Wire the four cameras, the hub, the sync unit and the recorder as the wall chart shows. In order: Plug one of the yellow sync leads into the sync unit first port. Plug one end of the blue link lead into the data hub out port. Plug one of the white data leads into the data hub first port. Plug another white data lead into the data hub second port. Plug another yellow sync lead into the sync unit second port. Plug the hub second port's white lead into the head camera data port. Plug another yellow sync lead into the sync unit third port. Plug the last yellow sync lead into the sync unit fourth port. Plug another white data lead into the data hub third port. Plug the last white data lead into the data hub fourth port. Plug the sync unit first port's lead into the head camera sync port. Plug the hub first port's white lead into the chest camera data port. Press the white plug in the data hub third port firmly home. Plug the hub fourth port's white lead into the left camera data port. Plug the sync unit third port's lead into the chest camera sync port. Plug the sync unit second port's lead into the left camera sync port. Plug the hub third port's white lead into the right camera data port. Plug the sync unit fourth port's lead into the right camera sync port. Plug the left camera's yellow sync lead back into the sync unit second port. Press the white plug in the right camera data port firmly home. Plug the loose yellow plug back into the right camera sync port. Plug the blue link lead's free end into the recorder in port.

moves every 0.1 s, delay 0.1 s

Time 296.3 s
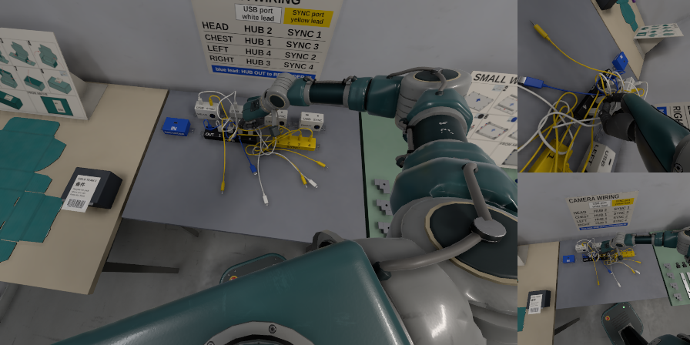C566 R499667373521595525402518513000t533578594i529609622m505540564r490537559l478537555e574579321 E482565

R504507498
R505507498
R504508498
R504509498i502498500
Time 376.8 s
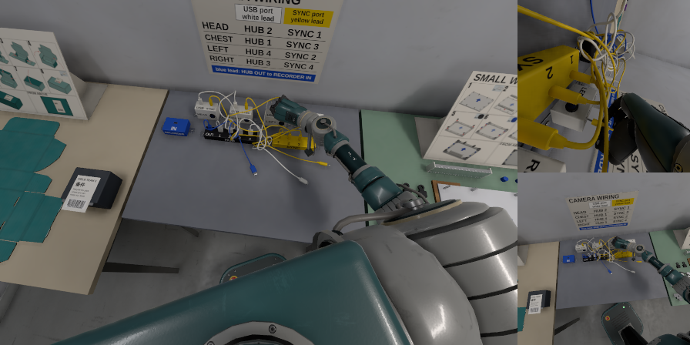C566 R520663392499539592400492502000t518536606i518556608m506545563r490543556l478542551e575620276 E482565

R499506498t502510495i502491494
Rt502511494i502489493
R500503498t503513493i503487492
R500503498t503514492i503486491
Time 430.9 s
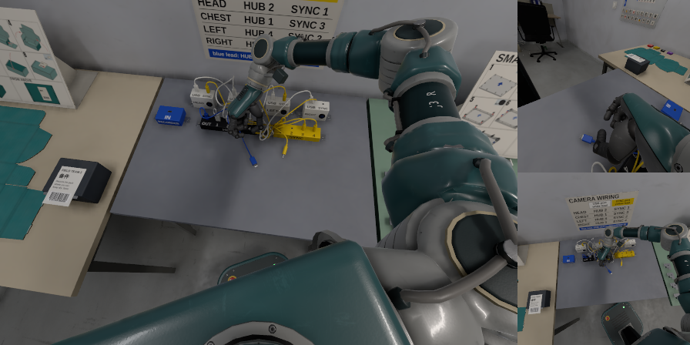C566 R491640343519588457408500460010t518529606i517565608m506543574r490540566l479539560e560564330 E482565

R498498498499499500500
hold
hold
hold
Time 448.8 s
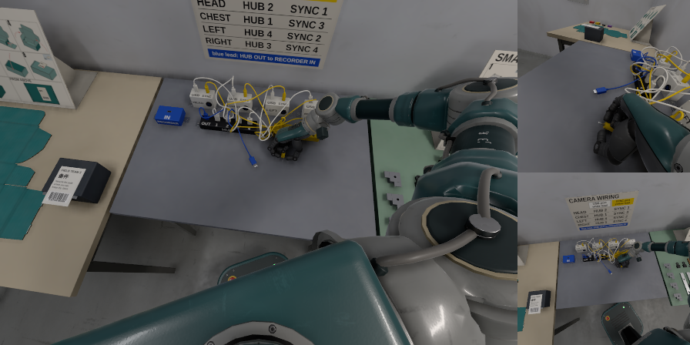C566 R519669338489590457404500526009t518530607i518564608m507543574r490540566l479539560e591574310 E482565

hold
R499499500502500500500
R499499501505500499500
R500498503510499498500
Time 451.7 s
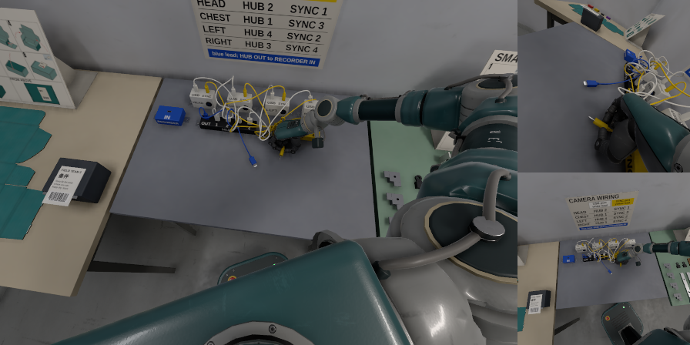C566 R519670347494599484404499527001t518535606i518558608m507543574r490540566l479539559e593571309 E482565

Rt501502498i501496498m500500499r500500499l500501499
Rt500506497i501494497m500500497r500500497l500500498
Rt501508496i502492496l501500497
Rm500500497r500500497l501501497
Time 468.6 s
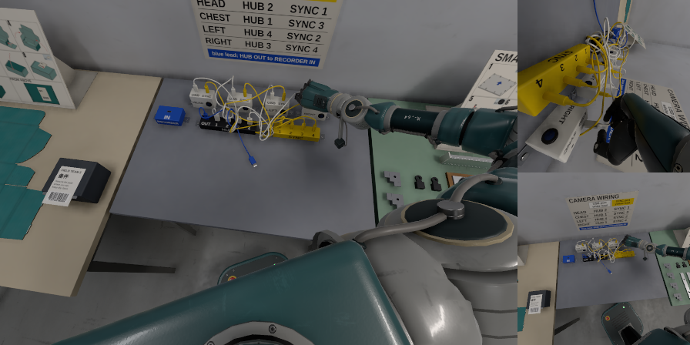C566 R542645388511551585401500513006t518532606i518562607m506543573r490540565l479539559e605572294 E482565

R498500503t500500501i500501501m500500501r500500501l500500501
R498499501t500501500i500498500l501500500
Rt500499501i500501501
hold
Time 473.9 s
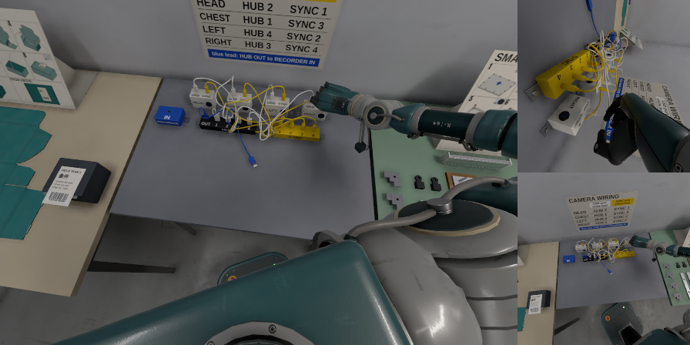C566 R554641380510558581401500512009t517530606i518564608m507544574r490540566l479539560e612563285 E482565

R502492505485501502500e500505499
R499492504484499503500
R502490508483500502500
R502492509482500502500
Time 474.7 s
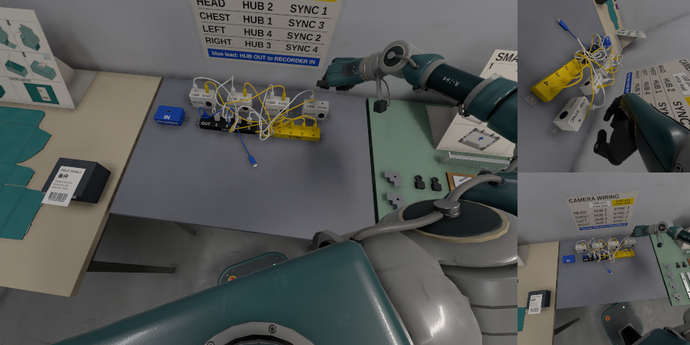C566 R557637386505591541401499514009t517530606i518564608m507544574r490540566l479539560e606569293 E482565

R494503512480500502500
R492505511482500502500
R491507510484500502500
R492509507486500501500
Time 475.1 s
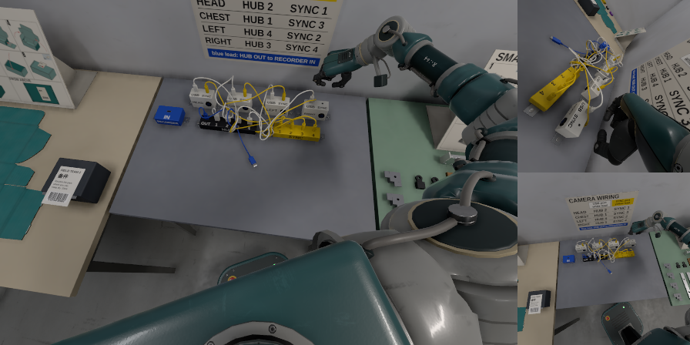C566 R554640390501599516401499514008t517530606i518564608m507544574r490540566l479539560e595575305 E482565

R492509505490500500500
R493509502495500500500
R494507500
R497504498
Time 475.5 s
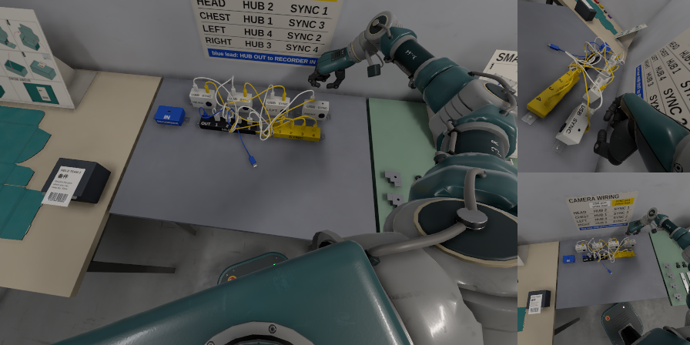C566 R552643391501600506401500514008t517530606i518564608m507544574r490540566l479539560e589577310 E482565

hold
R499500498
hold
hold
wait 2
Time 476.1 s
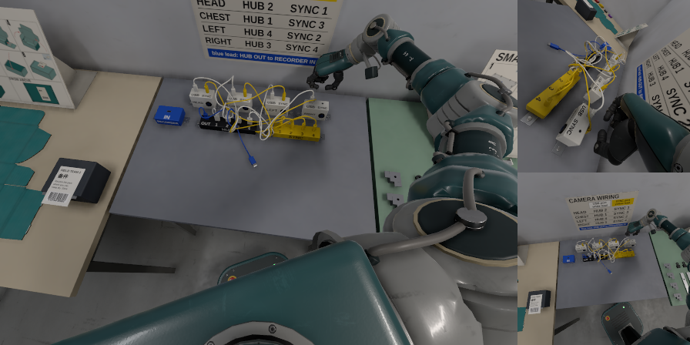C566 R551644391501600506401500514008t517530606i518564608m507544574r490540566l479539560e588578310 E482565

hold
R500499498
R501499498
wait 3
R498502500
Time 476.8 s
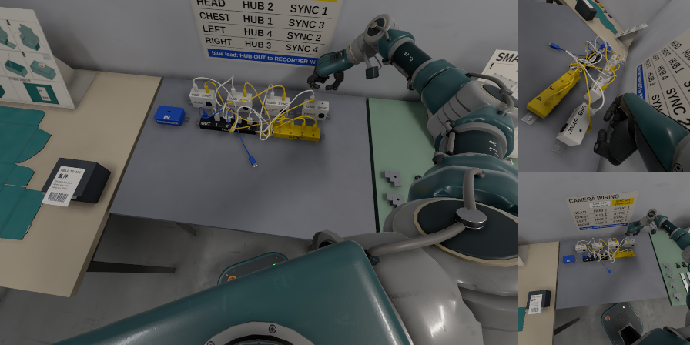C566 R551644391501600506401500514008t517530606i518564608m507544574r490540566l479539560e589578310 E482565

R497506501
R496513502501500500500
R495518502
R495519502501500500500
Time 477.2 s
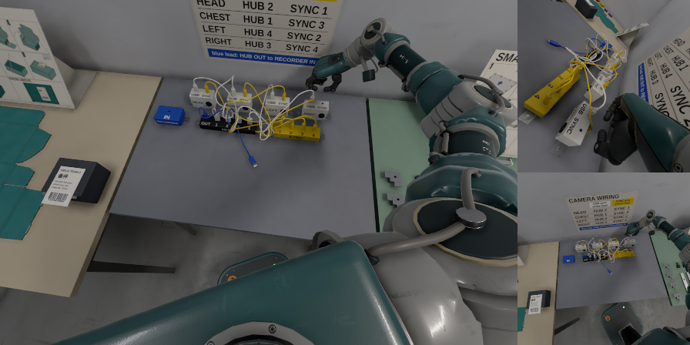C566 R550648392501600507401500514008t517530606i518564608m507544574r490540566l479539560e587579311 E482565

R496518502
R498516500
R499515498
R499514498
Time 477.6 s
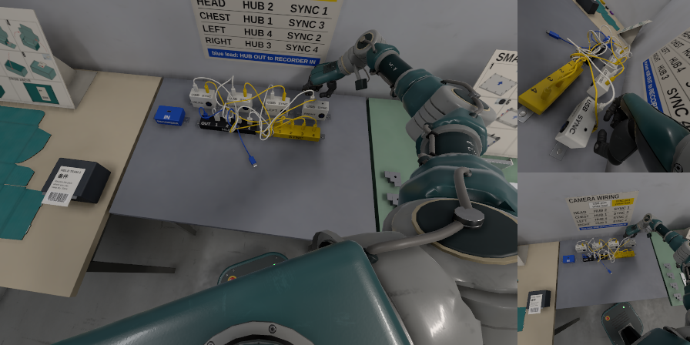C566 R550657393501600507401500514008t517530606i518564608m507544574r490540566l479539560e582584312 E482565

R499513498
R499510498
R500508498
R499505498
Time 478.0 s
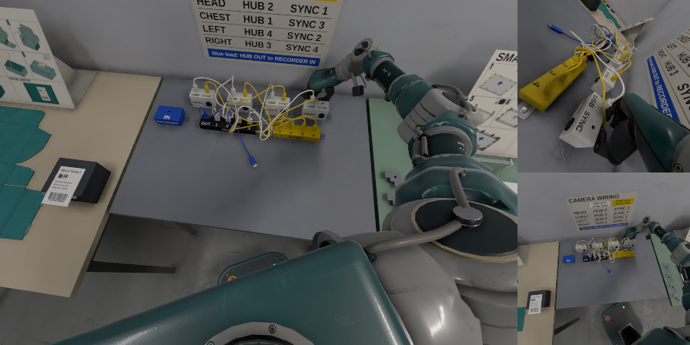C566 R550662393501600507401500514008t517530606i518564608m507544574r490540566l479539560e579586313 E482565

R499503498
hold
hold
Rt500502500i500497500
Rt500504500i501495500
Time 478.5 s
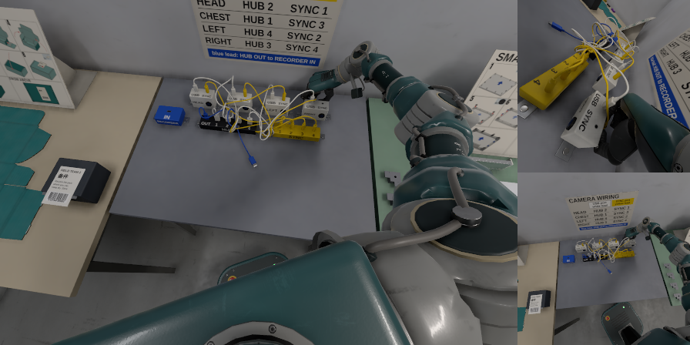C566 R549663393501600507401500514008t517530606i518564608m507544574r490540566l479539560e579586313 E482565

Rt500504500i501495500
Rt500503500i501495500
Rt500502500i500495500
Rt500498499i500499499
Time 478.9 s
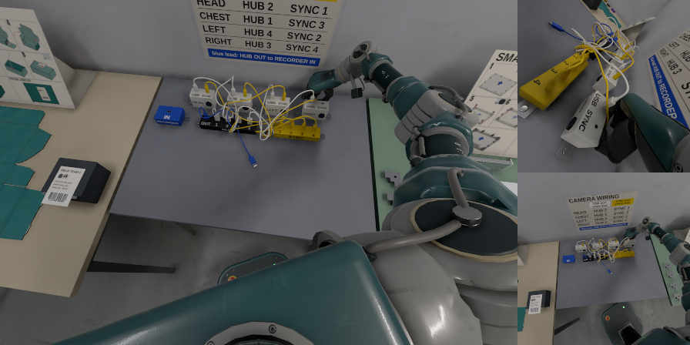C566 R549663393501600507401500514002t517534607i519558608m507544574r490540566l479539560e579586313 E482565

Rt501502498i501497497m500500499r500500498l500500498
Rt501505497i501495496m500500497r500500497
Rt501507497i501494497l501500497
Rt501507497i501493497m500500497r500500497
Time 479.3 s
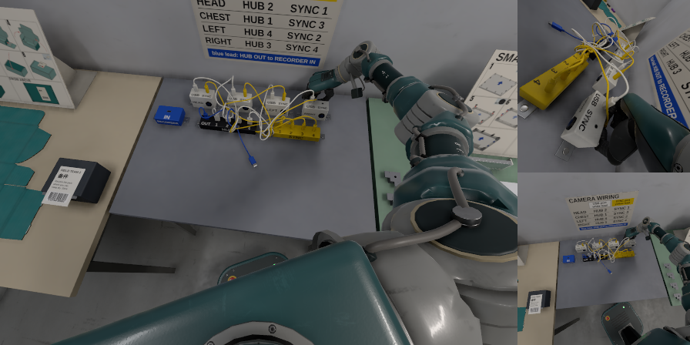C566 R550663393501600507401500514001t518534605i519557607m507544572r490540564l478539558e579586313 E482565

Rm500500497r500500497l501501497
Rm500500497
Ri501493497m500500497r500500497l500500498
Rt500507497m500500497l500500498
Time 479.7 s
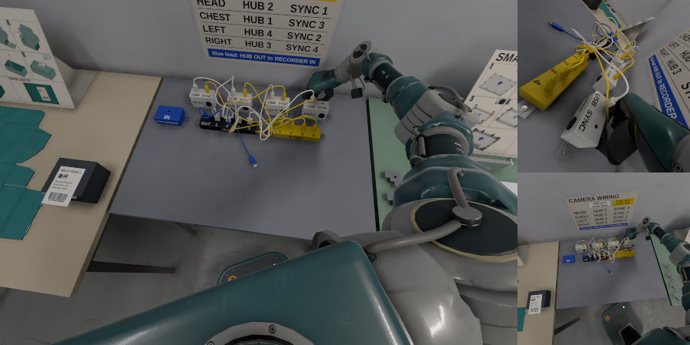C566 R550663393501600507401500514001t518535606i519557607m507544568r490540561l479540555e579586313 E482565

Rm500500497r500501497l500500498
Rt501508496i502491495m500500497l500501498
R499497498t502512494i503488493r500501498l500501498
R500494499t502513493i503487492m500501498r500501498
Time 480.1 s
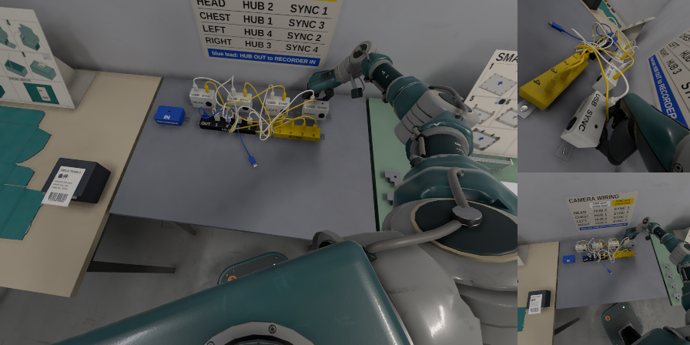C566 R549663393501600507401500514001t518535606i519556608m507544564r490541558l478540552e579586313 E482565

R501488499t501514493i503486492l500501499
R501483499r500501499
R502478498500502500500r500502499
R504475498499506500500
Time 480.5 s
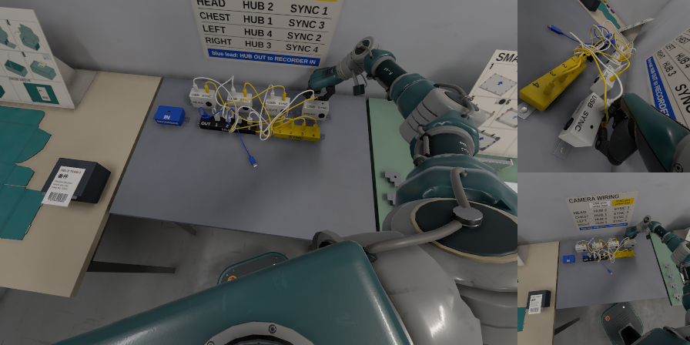C566 R550659393501600507401500514001t517535606i518556608m507545563r490542556l478542551e581585313 E482565

R506473497498510500500
R506473496498512501500
R506477494497514501500
R505482492495516502500
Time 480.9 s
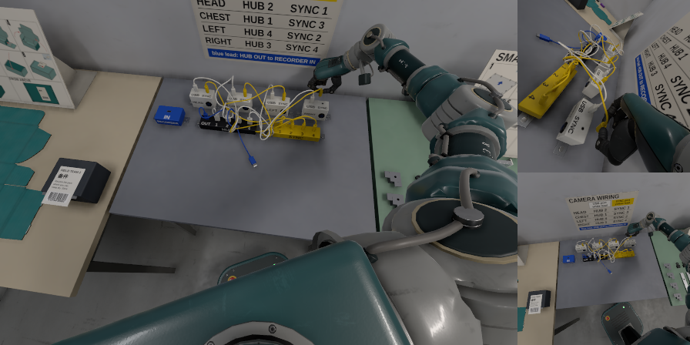C566 R552648393502600505403500526001t517535606i518556608m507545563r490543556l478542551e589579309 E482565

R503489490493517503500
R502494488493517503500
R502498488493516504500
R502500488494514504500
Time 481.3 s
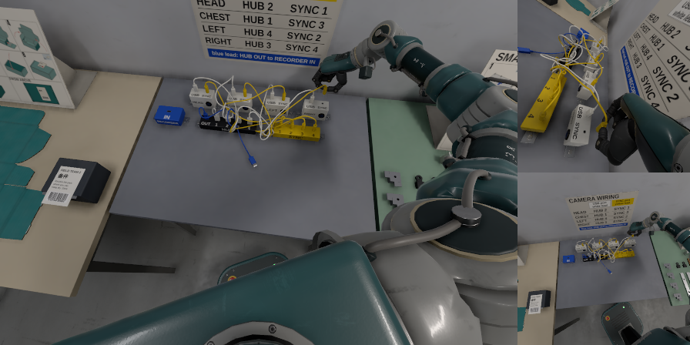C566 R554643388498600496413500550001t517535606i518556608m507545563r490543556l478542551e597575303 E482565

R501500491495510503500
R500499494497506502500
hold
hold
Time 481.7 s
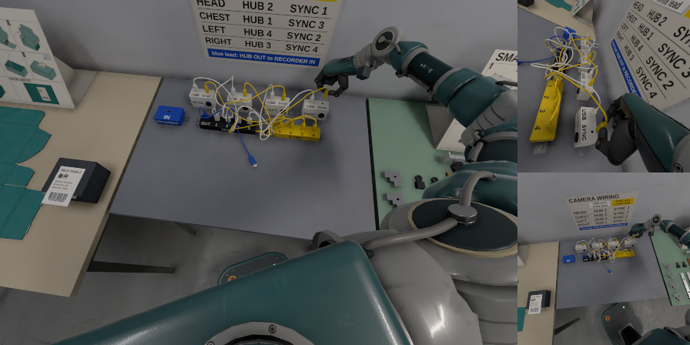C566 R554644386493599490420500561001t517535606i518556608m507545563r490543556l478542551e598574302 E482565

R499499498500500500500
hold
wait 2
R499501499500500501500
R499502499499500502500
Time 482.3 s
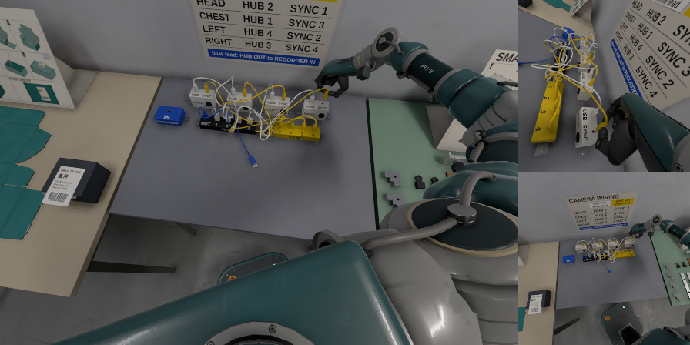C566 R554644385492599490421500561001t517535606i518556608m507545563r490543556l478542551e599574301 E482565

R498505499499500503500
R499507499499500504500
R499508499
R499507499
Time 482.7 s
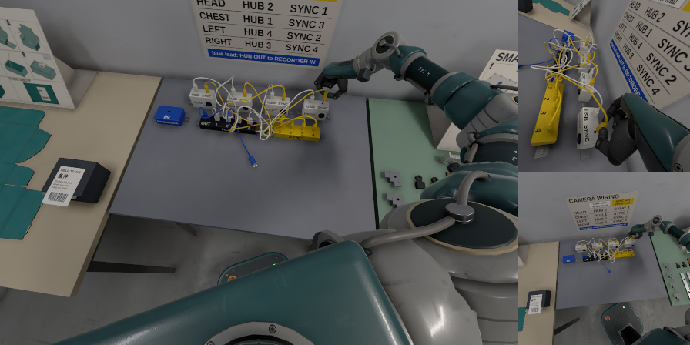C566 R554647385488599488421498561001t517535606i518556608m507545563r490543556l478542551e597577302 E482565

R499506498
R499506498500500500500
R500506498
R500507499
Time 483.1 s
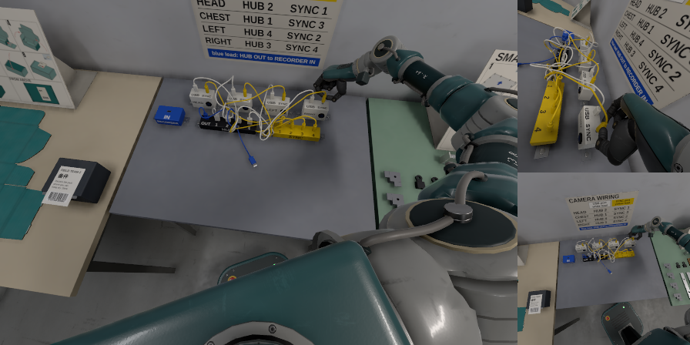C566 R554649386487599488421497561001t517535606i518556608m507545563r490543556l478542551e597578302 E482565

R500507498
R499505498
hold
hold
hold
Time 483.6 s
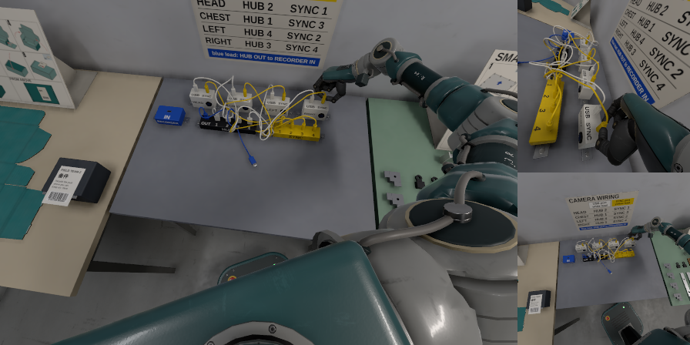C566 R554650386487599489421497561001t517535606i518556608m507545563r490543556l478542551e596579303 E482565

R499502498t501507497i502492496
R499501498t500501500i500499500
R499500498t500499500i500501500
R499498497t500498500i499502500
R499495497501500498500t500497500i500502500
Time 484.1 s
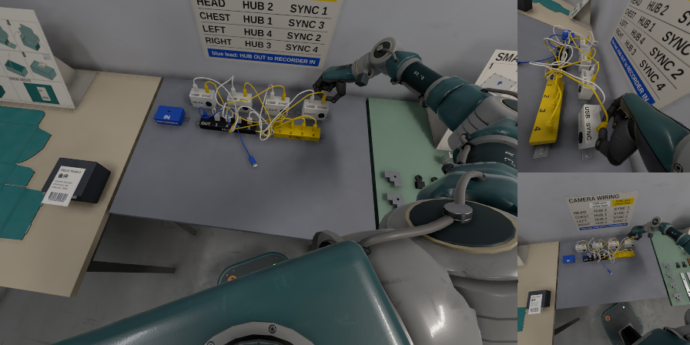C566 R554650386488599488421497561002t517534606i519557608m507545563r490543556l478542551e596578303 E482565

R499492497502500496500t500497500i500503500
R499489497503500495500
R499489498503500496500t500500501i499503499m500499503r500498502l500499502
R498493498502500498500t500501500m500500506r500499504l501498503
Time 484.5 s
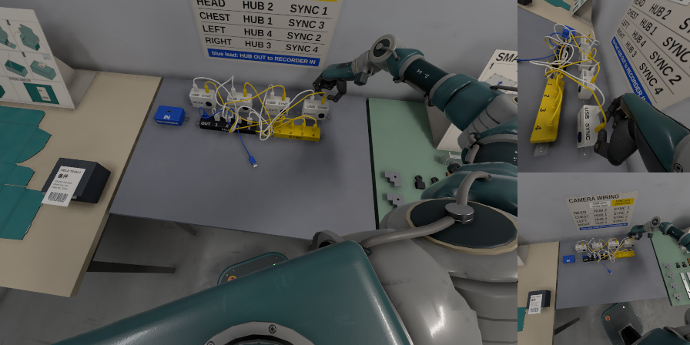C566 R554647385493599491421500561007t517531606i518561608m507545563r490543556l478542551e598576301 E482565

R499497498501500499500t500501500m500500506r500498507l501498505
Rm499500506
Rt500503500i500497500m499499506r500499506l500499505
R499500499t500505500i500495500
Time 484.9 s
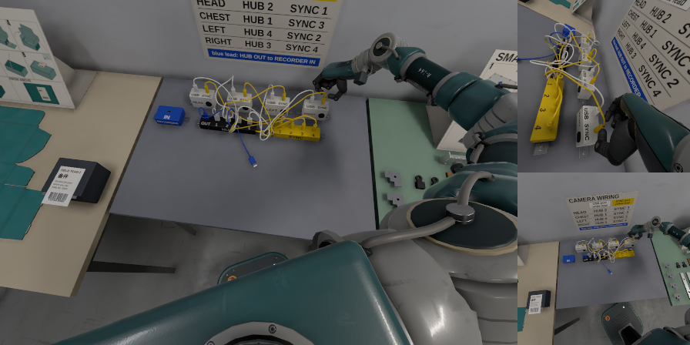C566 R554646385494600492421500561006t517532606i518562608m506544572r490541563l479539557e599575301 E482565

hold
Ri500495500m500500501
Ri500495500
Rt500501500i500495500
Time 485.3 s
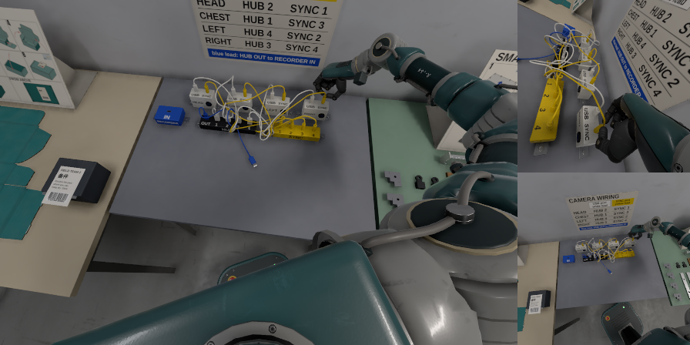C566 R554646385494600492421500561000t517537606i518557608m506543574r490540566l478539559e599575301 E482565

Rt500502500i501495499
Rt500498500i500499499
Rt501504498i501495497m500500499r500500499
Rt501509495i502491494m500500497r500500497l501501498
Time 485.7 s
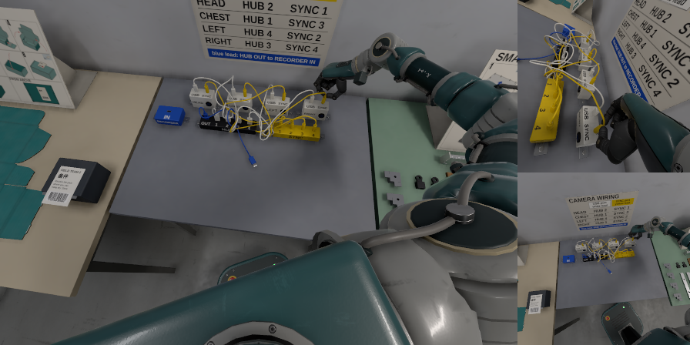C566 R554646385494600492421500561000t517536606i519554608m506543574r490540566l478539559e599575301 E482565

Rt502512494i503488493
Ri502488493m500500497r500500497l501501497
Rm500500497r500500497
Rm500500497l500500498
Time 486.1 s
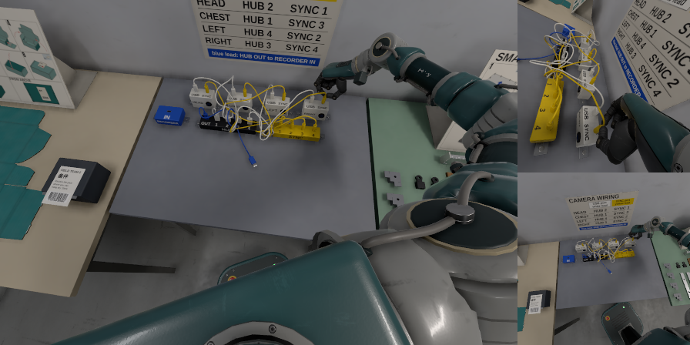C566 R554646385494600492421500561000t517537606i519553608m506543570r490541562l479540557e599575301 E482565

Rm500500497r500500497l500500498
R499502499m500500497l500500498
R499504499m500500497r500500497l500501498
R500507498
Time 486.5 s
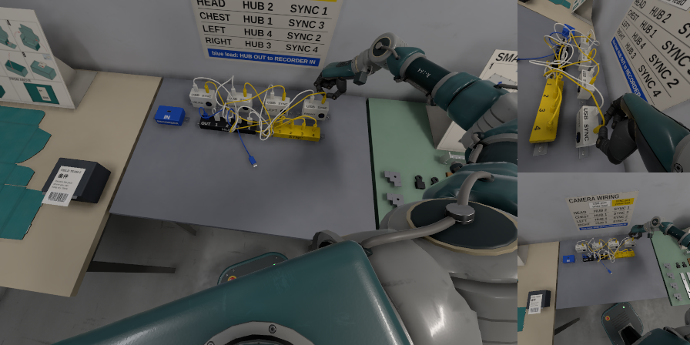C566 R554646386494600492421500561000t517537606i519553608m506543566r491540559l479540554e599575301 E482565

R500509498m500501497r499501498l500501498
R500511498
R499512498
R499512497m500501499r500501499l500501499
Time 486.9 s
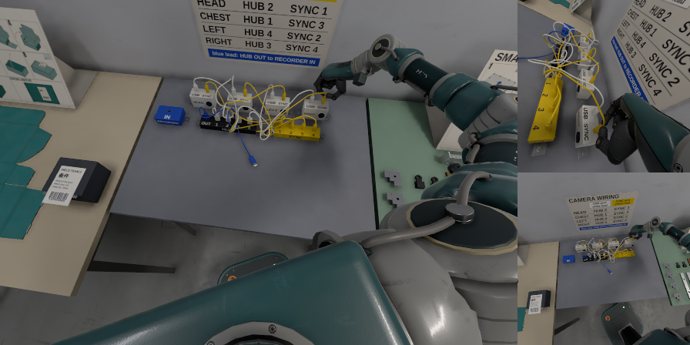C566 R554647386494600493421499561000t518536606i519553607m506544563r490541557l478541552e598576302 E482565

R499511496
hold
R499507496
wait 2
R499506496t501511495i502491495m500500501r500501500
R499505496t500503498i500500498m500499505r500499502l500499501
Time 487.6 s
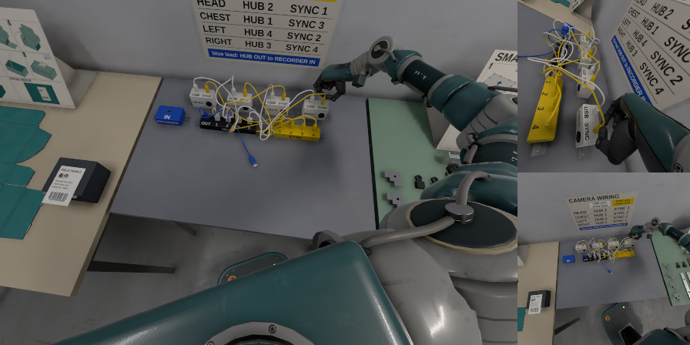C566 R554648386494600493421499561000t518536606i519553607m506545563r490542556l478542551e598576302 E482565

R499504496t500494501i499510500m500498509r500499505l501499504
R499503497t500490501i498514501m500499506r500498509l501498505
R498500497t500488502i498514501l500499504
R498497498i499507501m500500502
